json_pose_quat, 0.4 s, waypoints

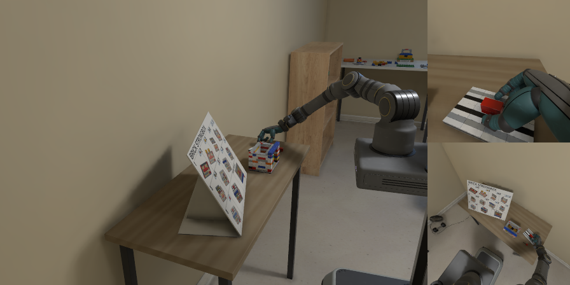R 567 -253 24, 25 66 -71, 93 -36 0, 19, tips 13 17 104, 13 61 105, 5 37 62. Base. Camera 278 1307 654, 30 -88 -37, -95 -31 -3
{"arm": {"position": [0.567, -0.253, 0.024], "rotation": [0.217, -0.761, -0.524, -0.314], "gripper": 0.019, "thumb": [0.013, 0.017, 0.104], "index": [0.013, 0.061, 0.105], "middle": [0.005, 0.037, 0.062]}, "base": [0.000, 0.000, 0.000]}

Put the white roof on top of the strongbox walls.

{"arm": {"position": [0.567, -0.252, 0.024], "gripper": 0.012, "thumb": [0.013, 0.022, 0.104], "index": [0.013, 0.056, 0.105]}}
